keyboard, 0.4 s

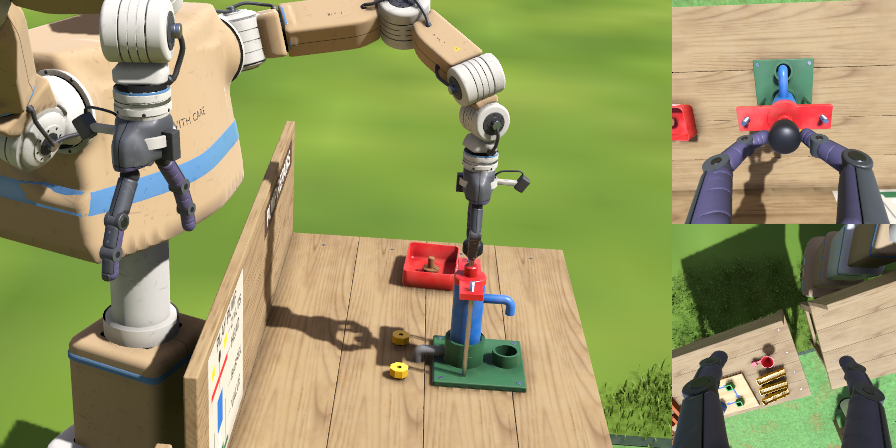R -185 506 1109, 3 100 -1, 44 0 90, 126, tips 0 -74 146, 0 74 147. L 266 795 1770, -1 100 0, -7 0 -100, 33, tips 0 26 145, 0 -24 146. Base. Camera 1034, 1 40 92, 100 -3 0

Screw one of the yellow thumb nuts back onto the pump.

L> a61 f10 w15 q13 z7 thumb 0 3 0 index 0 -5 0
